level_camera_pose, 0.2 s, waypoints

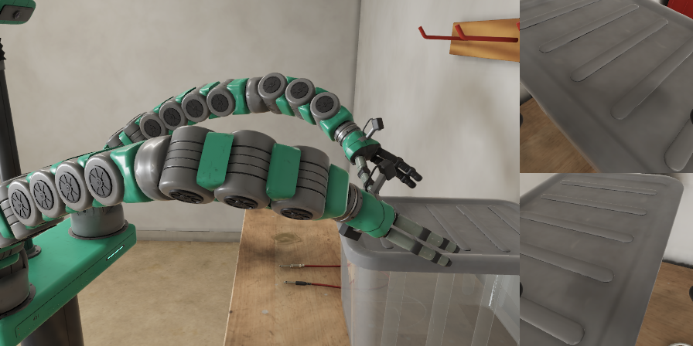R 248 305 655, 80 47 37, 40 4 -92, 126, tips 0 -75 146, 12 74 147, -12 74 147. L 290 306 894, 52 53 -67, -77 -5 -64, 126, tips 0 75 145, 12 -74 147, -12 -74 147. Camera 589, 0 30 95, 100 -1 0
R562576414580547537540504408126t500500500i500500500m500500500 L572577473552553433423495436126t500500500i500500500m500500500

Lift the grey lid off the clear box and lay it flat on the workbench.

R565581417 L575582471
